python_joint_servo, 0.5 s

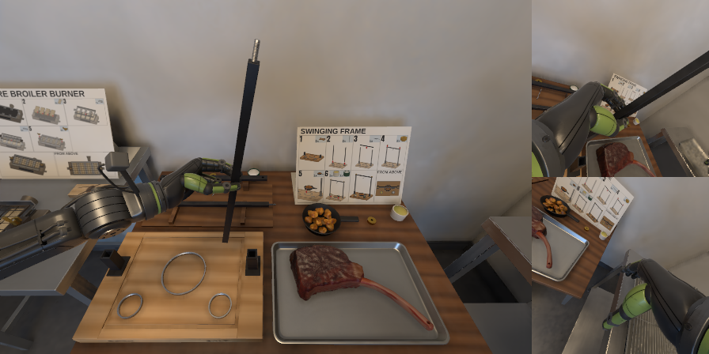R joints 73 139 -86 114 116 -45 -29, 180 -579 1031, 0 0 -100, 100 -9 0, 96, tips 15 -12 123, 21 106 124, 4 106 125, -13 107 122, -28 104 102. L joints 50 65 -59 130 44 -19 111, 431 64 1113, 2 -97 -25, -100 -2 -1, 11, tips 15 -35 124, 24 -60 125, 6 -60 125, -10 -42 56, -22 -42 51. Torso joints 457. Base. Head 0 43. Camera 103 -1 1431, 73 0 -68, 0 -100 0
right.servo_j([1.283, 2.426, -1.503, 1.986, 2.028, -0.779, -0.505])
right.gripper.move(0.096)
right.move_thumb(0.015, -0.012, 0.123)
right.move_index(0.021, 0.106, 0.124)
right.move_middle(0.004, 0.106, 0.125)
right.move_ring(-0.013, 0.107, 0.122)
right.move_little(-0.028, 0.104, 0.102)
left.servo_j([0.870, 1.134, -1.038, 2.276, 0.770, -0.327, 1.932])
left.gripper.move(0.011)
left.move_thumb(0.015, -0.035, 0.124)
left.move_index(0.024, -0.060, 0.125)
left.move_middle(0.006, -0.060, 0.125)
left.move_ring(-0.010, -0.042, 0.056)
left.move_little(-0.022, -0.042, 0.051)
torso.move(0.457)
base.move(0.000, 0.000, 0.000)
head.move(0.002, 0.751)

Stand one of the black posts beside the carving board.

left.servo_j([0.480, 0.990, -0.778, 2.302, 0.489, -0.220, 2.120])
left.gripper.move(0.000)
left.move_thumb(0.017, -0.054, 0.117)
left.move_index(0.022, -0.050, 0.121)
left.move_middle(0.005, -0.050, 0.120)
left.move_ring(-0.011, -0.042, 0.056)
left.move_little(-0.021, -0.041, 0.052)
